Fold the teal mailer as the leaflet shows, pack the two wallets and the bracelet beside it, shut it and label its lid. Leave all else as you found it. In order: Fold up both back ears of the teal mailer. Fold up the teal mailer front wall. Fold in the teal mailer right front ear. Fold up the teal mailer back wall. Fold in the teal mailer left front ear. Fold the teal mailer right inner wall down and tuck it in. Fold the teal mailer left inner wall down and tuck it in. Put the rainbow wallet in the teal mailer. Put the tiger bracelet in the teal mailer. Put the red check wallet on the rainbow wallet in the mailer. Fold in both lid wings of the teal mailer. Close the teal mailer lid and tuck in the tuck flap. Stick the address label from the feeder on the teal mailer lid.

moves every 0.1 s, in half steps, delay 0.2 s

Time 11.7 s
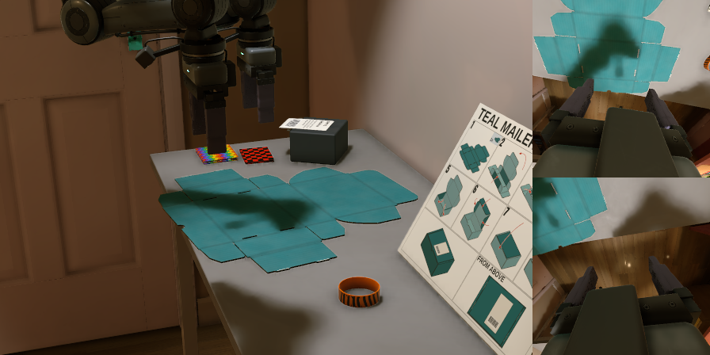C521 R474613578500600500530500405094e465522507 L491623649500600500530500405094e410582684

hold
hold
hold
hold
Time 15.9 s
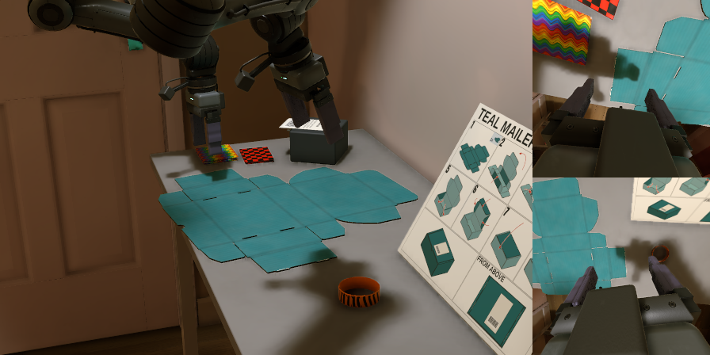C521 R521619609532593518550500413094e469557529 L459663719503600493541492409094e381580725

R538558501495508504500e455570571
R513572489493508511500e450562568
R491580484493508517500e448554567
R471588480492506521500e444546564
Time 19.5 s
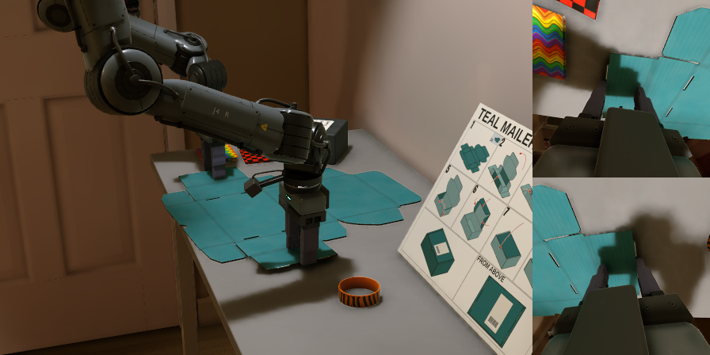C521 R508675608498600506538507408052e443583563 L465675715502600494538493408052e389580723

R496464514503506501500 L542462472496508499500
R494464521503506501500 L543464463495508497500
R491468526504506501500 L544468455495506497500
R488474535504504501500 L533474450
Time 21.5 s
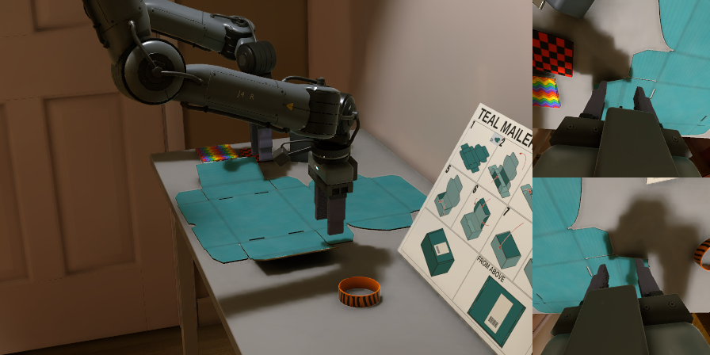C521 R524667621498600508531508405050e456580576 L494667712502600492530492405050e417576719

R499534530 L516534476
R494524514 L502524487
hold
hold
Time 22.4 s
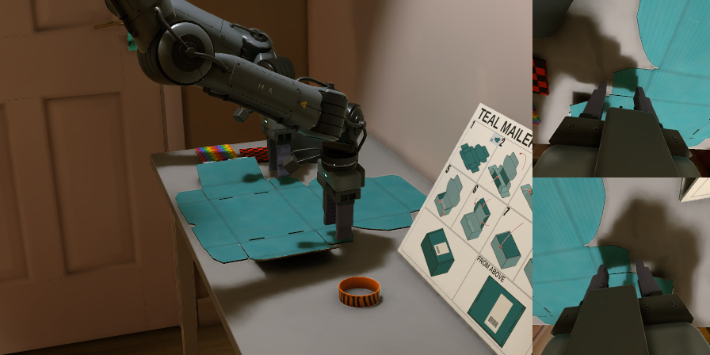C521 R526674628498600508531508405050e462577581 L499674707502600492531492405050e425573715

R500522506 L503522495
R499512509 L502512493
R497506509 L503506491
R497502509 L505504488
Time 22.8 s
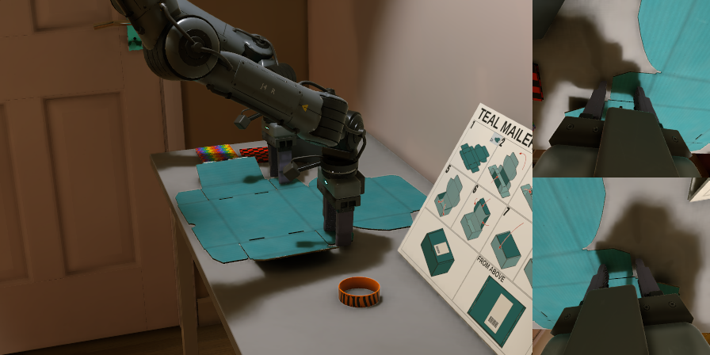C521 R525678629498600508531508405050e464575584 L500678707502600492531492405051e428572713

R495502512 L505504484
R494500514 L506502479497502499500
R495492510 L506494479
R496482508 L503484484
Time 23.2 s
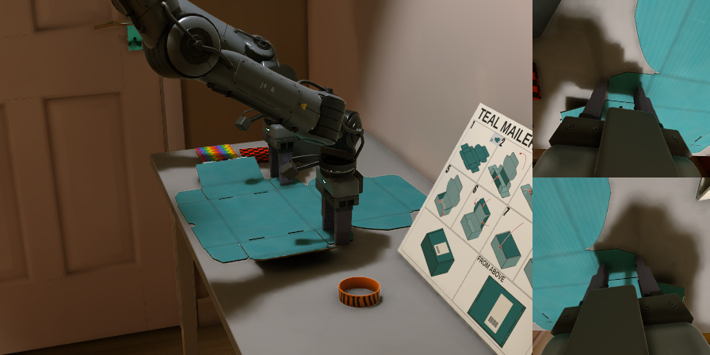C521 R525678631498600507531508405051e464575585 L500678705501600494532494405052e429572712

R497472511 L505472484
R495468518 L505468484
R493464523 L507464477
R490464528 L509462470
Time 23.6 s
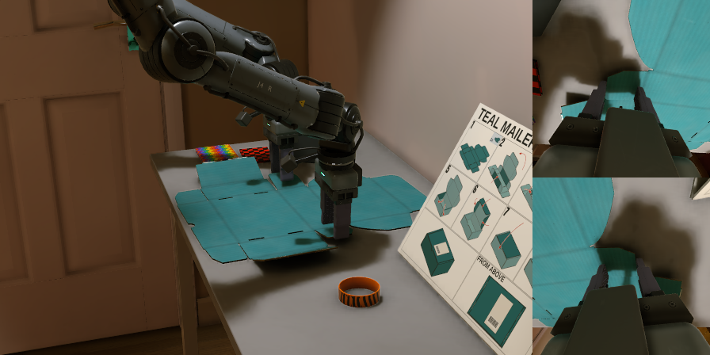C521 R525673631498600507530507405052e461577583 L501673704501600494532494405052e426573713

R491470530 L511470467
R493482525504498501476 L509482474495502497476
R500504500 L500502500495502497500
R510524472 L490524528e500496521
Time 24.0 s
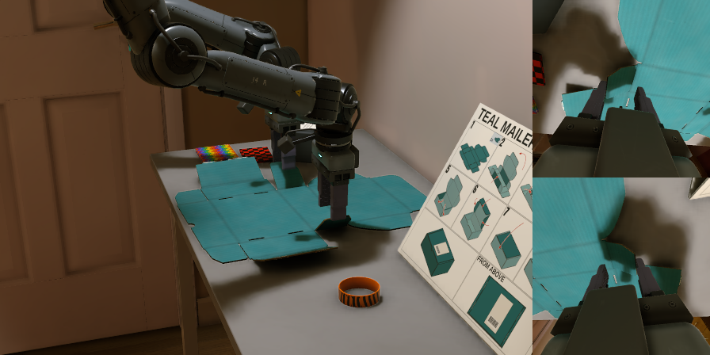C521 R523666635498600506531506405052e459578584 L502666701501600494532494405052e424574712

R517534453507500502500 L485532547492500496500
R516532451509500503500 L487532544491500497500
R511532467507500502500 L491532530493500498500
R505528488 L495530512
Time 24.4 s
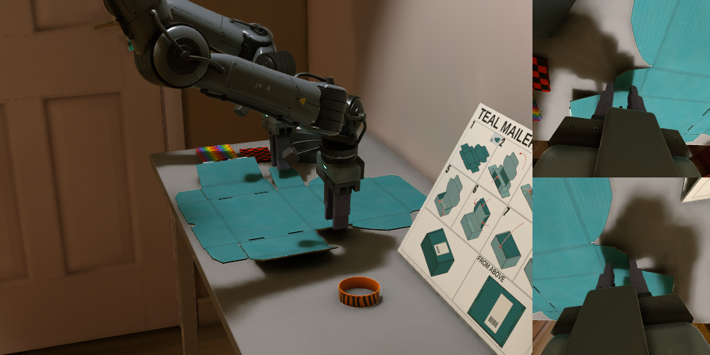C521 R526672627496599511531512406028e461577581 L499672709503599489531489406028e424573716

R502516499 L499518503
R500506500
hold
hold
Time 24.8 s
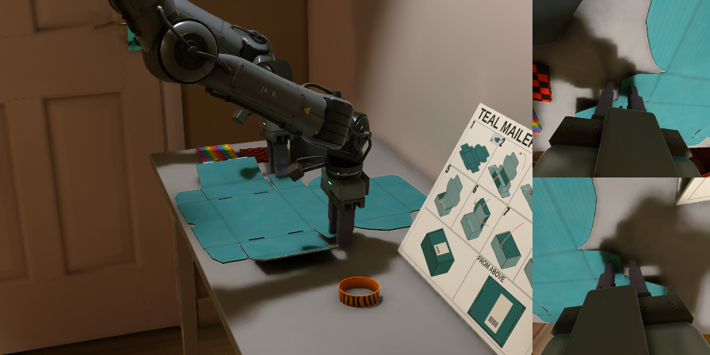C521 R527676625496599512531513406028e463576581 L499676710504599488531487406028e426572716

R497506505 L500506494
R493510513 L502512487
R493508517 L503508484
R495502518 L504502486
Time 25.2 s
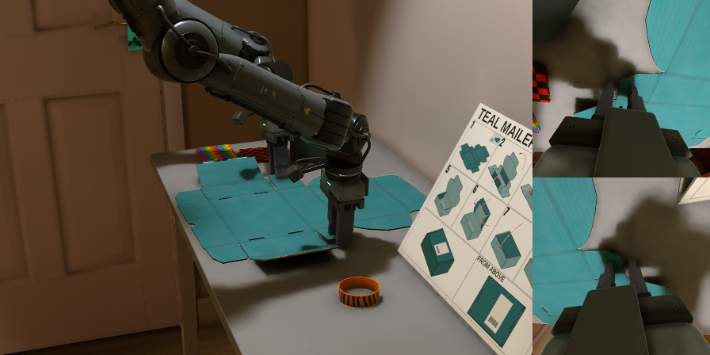C521 R526677627496599512531513406028e464576582 L499678709504599488531487406028e427572715

R496488514 L504500492
R497474516 L502500493
R494468521
R490466528e487506500
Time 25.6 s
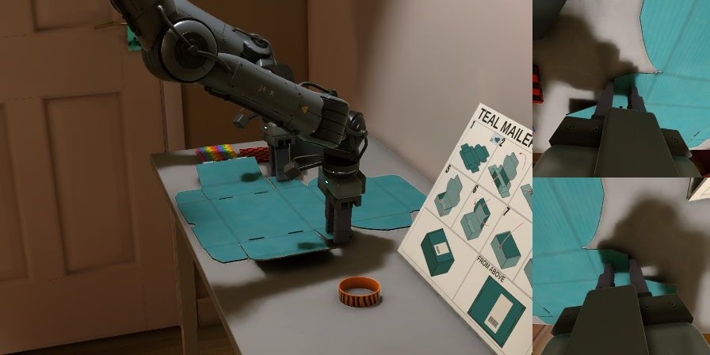C521 R525675629496599511531511406030e462577583 L500678708503599488531488406029e427572715

R487466540504500501500
R482472550509500501500
R479484561513498502500
R477496560514498504500
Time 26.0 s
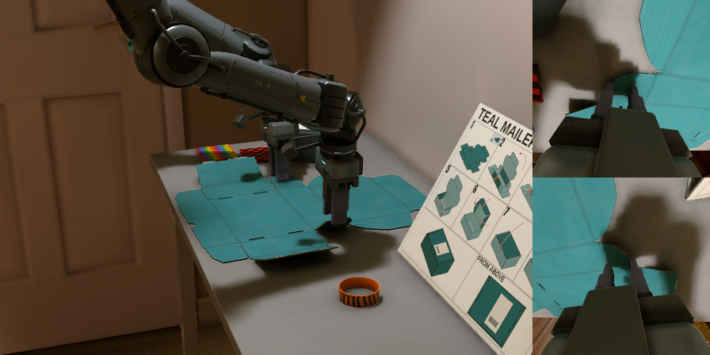C521 R524667634496599512530512406030e459578583 L500678708503599489531488406029e427572714

R485496547512500505500
R486498542511500503500
R486506542509500503500
R487514538509500503500
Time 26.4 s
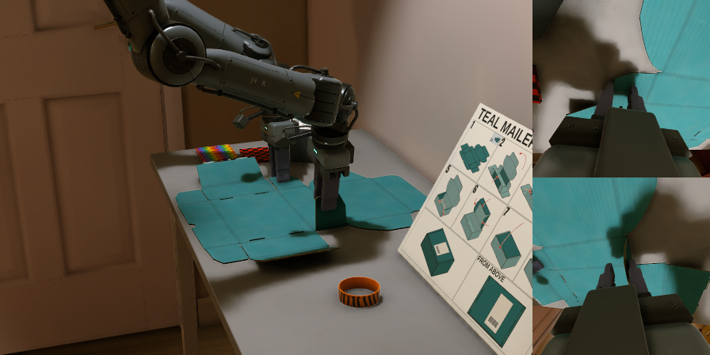C521 R520666645494598520531521407028e458578588 L500678707504599488531488406028e428572714

R490520535
R492526528
R494530521
R496532514
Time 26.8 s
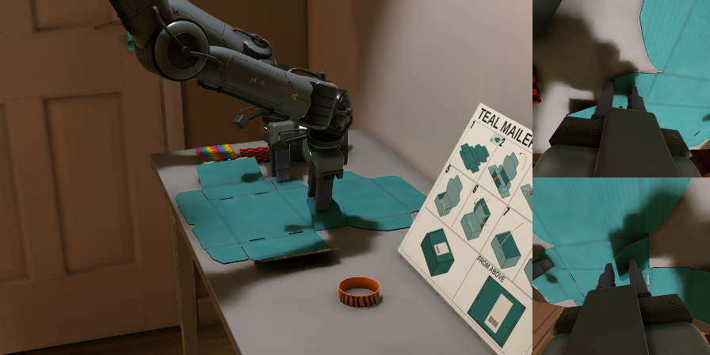C521 R517670653492597524530526408028e460576593 L500678707504599488531487406028e428572714

R498528507
R499520504
R499512503 L501500496
R499512503502502499500 L502500493
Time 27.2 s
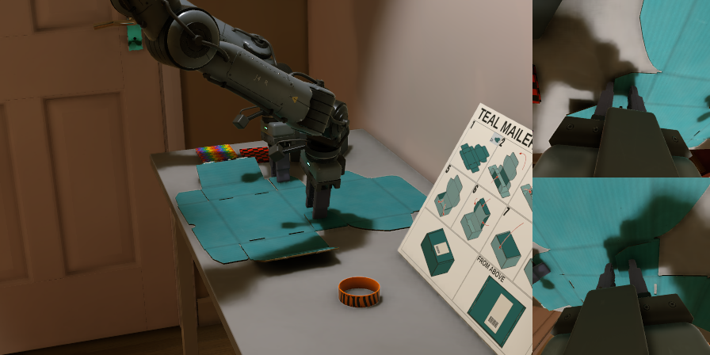C521 R517675655492597524530525408028e463573596 L500678707504599488531487406029e428572714

L503490489
L504478486
L506470479
R499512503504500501500 L508466472
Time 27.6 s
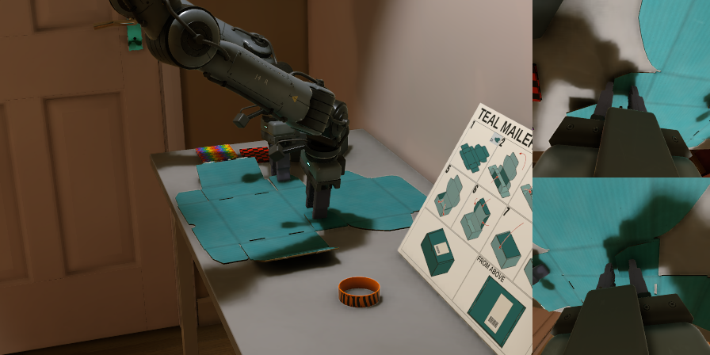C521 R517675655492597523530525408028e463573596 L500676706503599489531488406030e426573714

L513466460495502497500
L515470449492502496500
L521478439488500495507
L520490431484500495500
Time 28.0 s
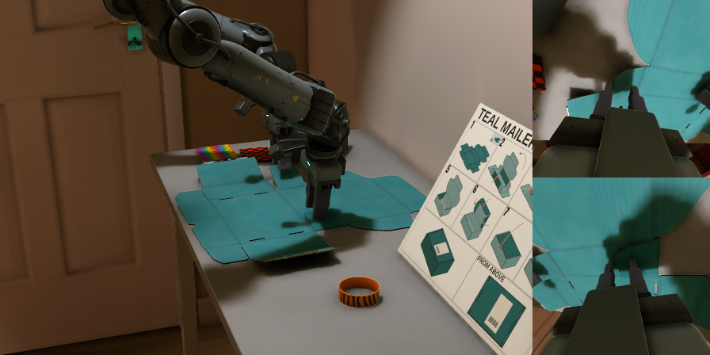C521 R517675655492597523530525408029e464573596 L501668703503599490531489406031e424574714

L515496449489500497500
L515498460491500497500
L515504460488500495500
L511512463489500497500
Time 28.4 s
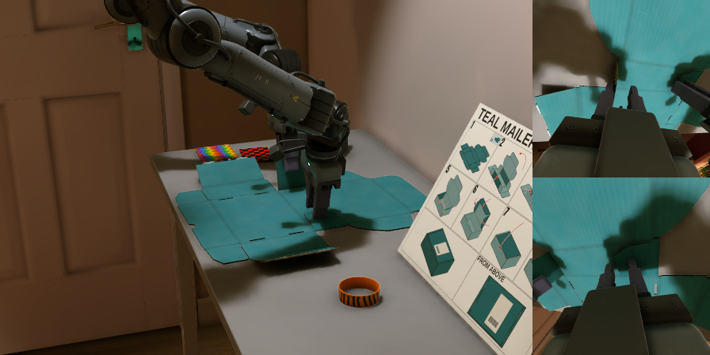C521 R517675655492597524530525408027e464573596 L505667690506598480531479407029e426574709

L511520467
L508528472497500499500
L507530481
L503532489
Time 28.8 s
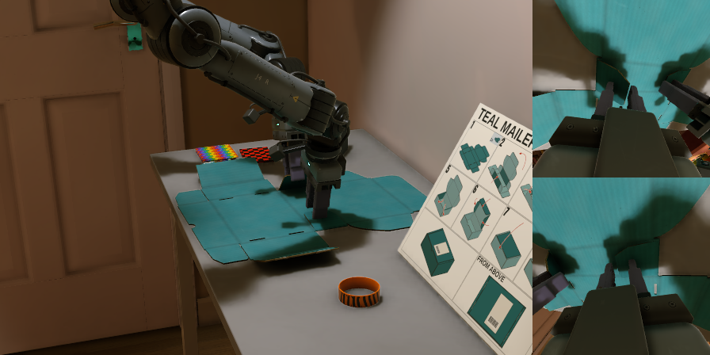C521 R517675655492597524530525408028e464573596 L508671682508597475530474408028e430573705

L503526495
R498508501 L501520497
R499488498 L500514500
R501464491
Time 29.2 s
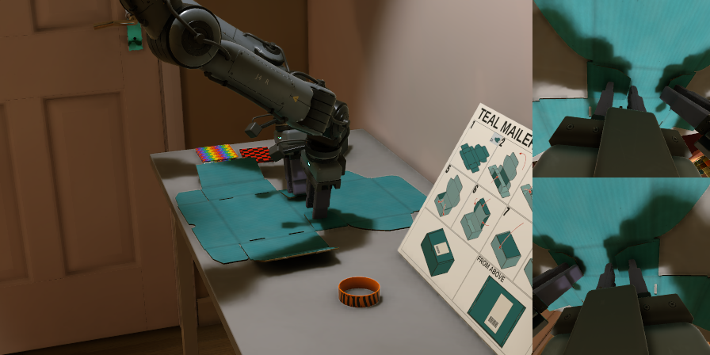C521 R517675655492597524530525408028e464573596 L508676681507597475530474408028e435570702

R507454477499500498500
R513456462497500499500
R515450455496500499500
R515442455496500499500
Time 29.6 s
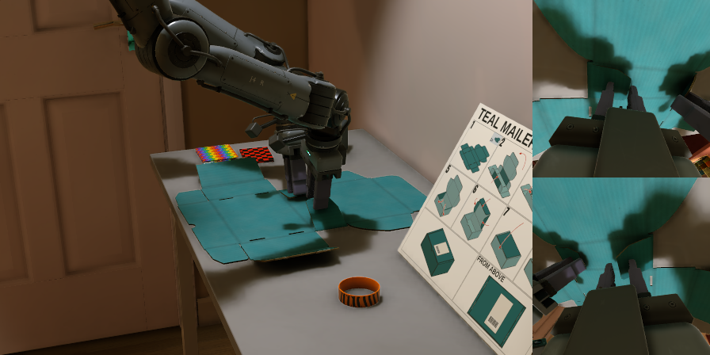C521 R518667651492597524530525408028e458577591 L508676681507597476530475408028e435570702

R511448469493500498500
R505460484493500498500 L500508500
R503476495496500499500 L499488504
L497466511
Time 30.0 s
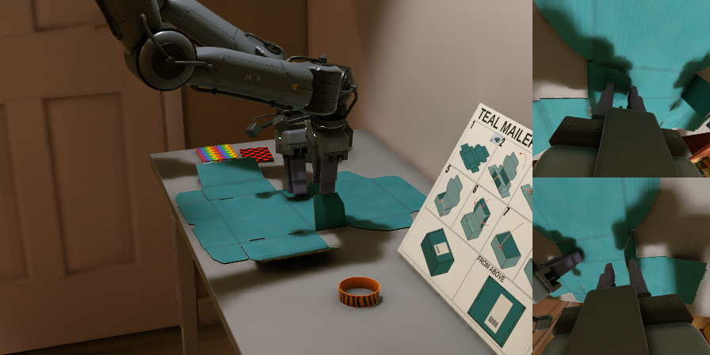C521 R520656644494598520530521407028e454579588 L508676681507597476530475408028e435570702

L493454525502500499500
L488456535
L486452542503502501500
L486444542504502501500
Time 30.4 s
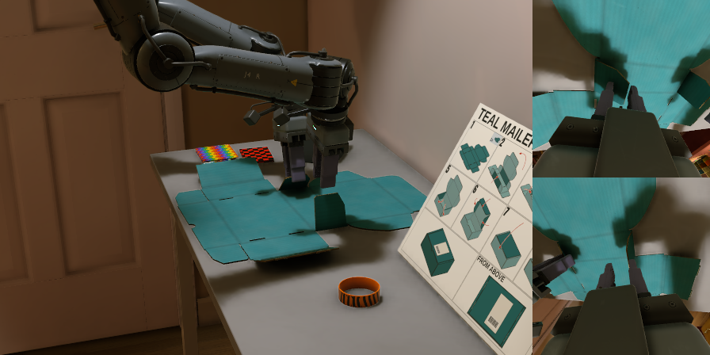C521 R520655644494598519530520407028e454579589 L507667685507597476531475408028e427574707

L493448530507500502500e484504517
L496460514508500504500
L501478504505500503500
L500494500
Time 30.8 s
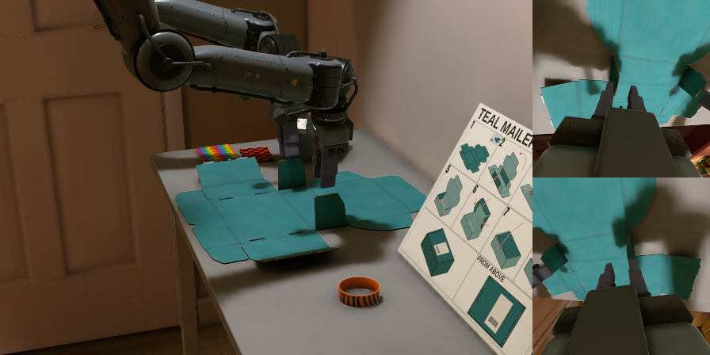C521 R520655644494598519530520407028e454579589 L505656692506598481530480407028e424575710

R498502501
hold
hold
hold
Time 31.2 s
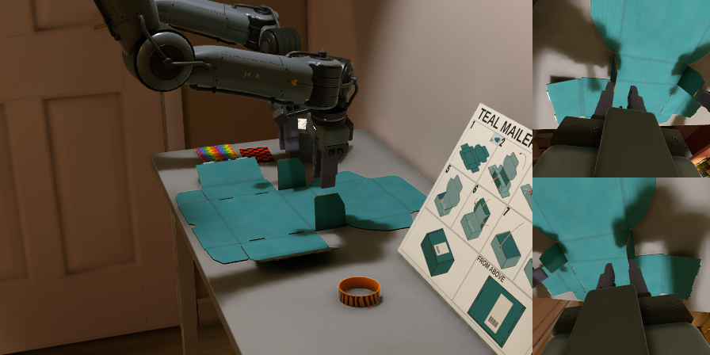C521 R520655644494598519530520407028e454579589 L505655692506598482530481407028e424575710

R483500499499482496522 L497500490500516494472
R465498496496462493500 L494500481500534487500
R450498493495450491500 L490502476501546483500
R445498490495444489500 L492502473502552479500
R443498491495440489500 L491500471501554477500
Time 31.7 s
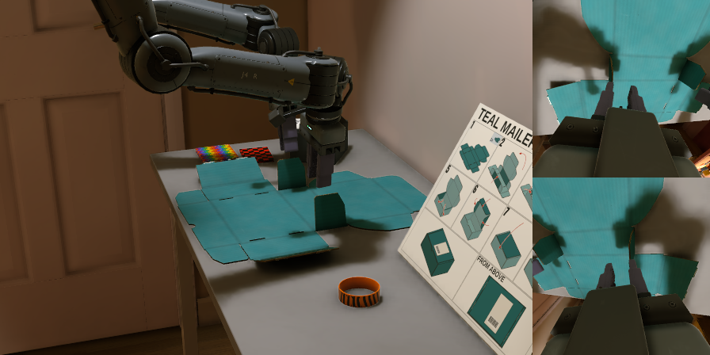C521 R515655643494599516548517414035e451581586 L504655689509598481513480403022e421576712

R443500493495438491500e489506470 L489502472500554479500
R445498492495440491500e492504469 L490500474500554479500
R447498491495440489500 L494500473501554477500
R441500493495440489500 L491502471502554479500
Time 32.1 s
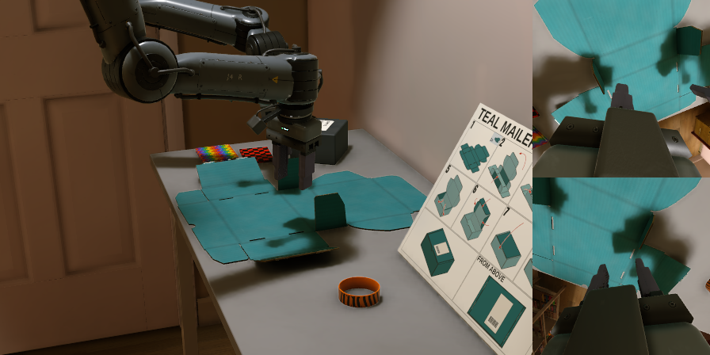C521 R503654641497599510582508444050e447583579 L502656683516596477470482406000e417576717

R441498493493440492500 L489500470502556479500
R445496492493440492500 L491498471501556477500
R445498492495440491500 L492500473500554479500
R441504491495444491500 L491504471500552481500
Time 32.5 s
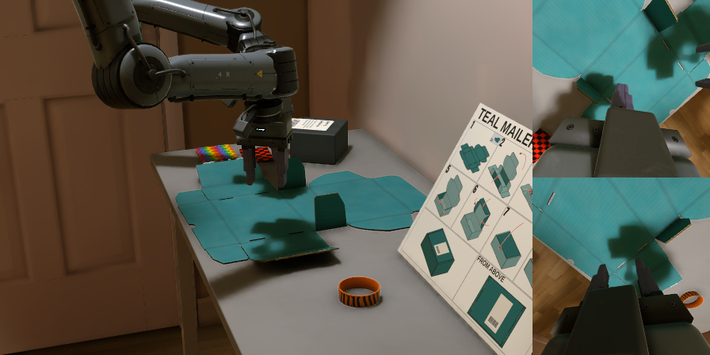C521 R490653640501600505599499486050e446583571 L500656676521593470432492427000e415575722

R439510494495450491500 L490512469500548481500
R427530502498466494500 L487534466502536485500
R420550506499482498500 L488556462501524489500
R427562508 L488578456498512494500
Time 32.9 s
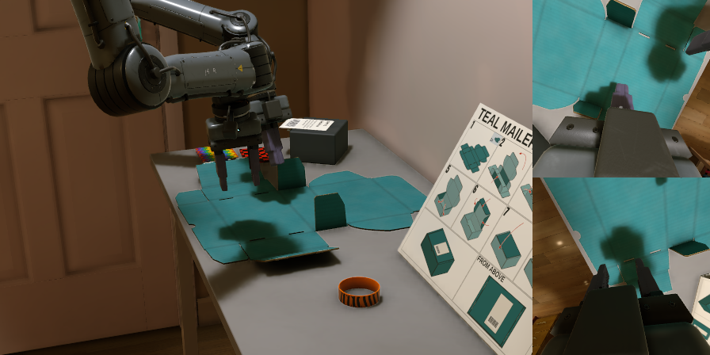C521 R477655638507600503596492526050e447581561 L498658670522590463409504458000e416575723

R441566512 L487586460499504498500
R464560513500500500500 L492562475
R483548512 L497532490
R497526509 L496522501
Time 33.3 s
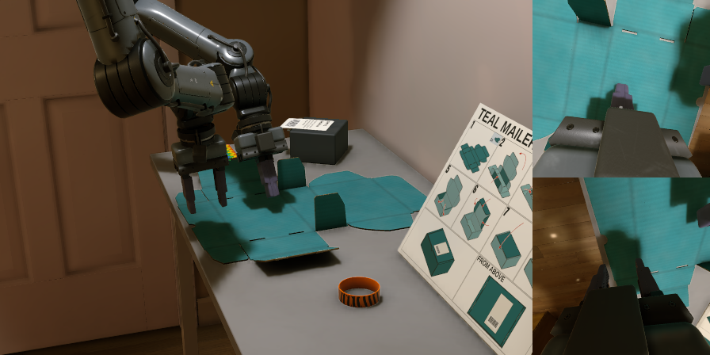C521 R462669640507600502595492531050e450580560 L495674661521589460406507466000e419576714

L491524499
L491526497
hold
hold
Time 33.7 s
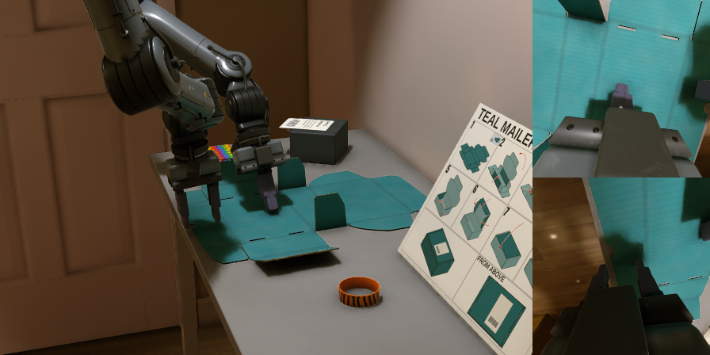C521 R461674642507600503595492531050e451580562 L495676661522589460406508466000e419576713

hold
hold
R497500497
R496498495
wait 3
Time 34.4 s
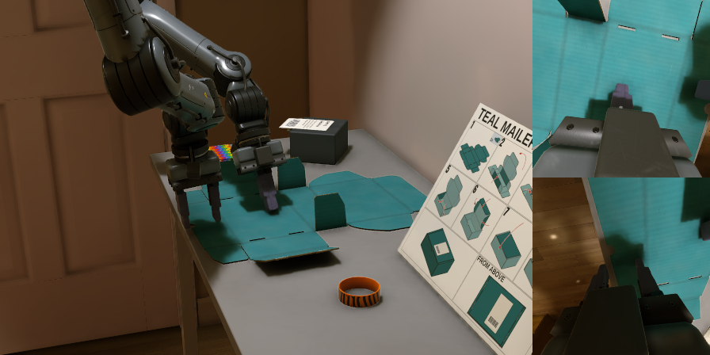C521 R461673642507600503595492531050e451580561 L495676661522589461406508466000e419577713

R499514496
R499526496
R502522499
R506512500
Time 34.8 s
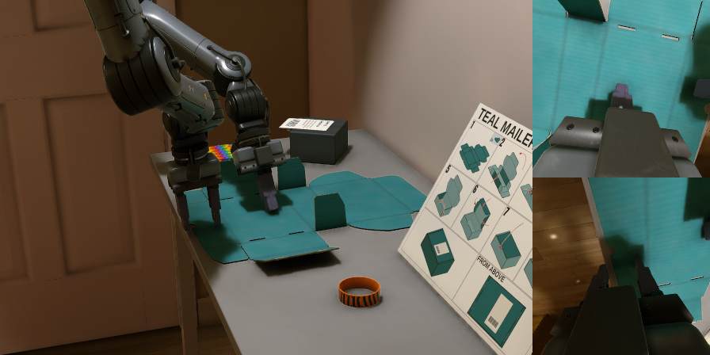C521 R461676642507600503595492531050e452580562 L495676661522589461406508466000e419577713

R508506500
R508502500
R517500501
R522498504
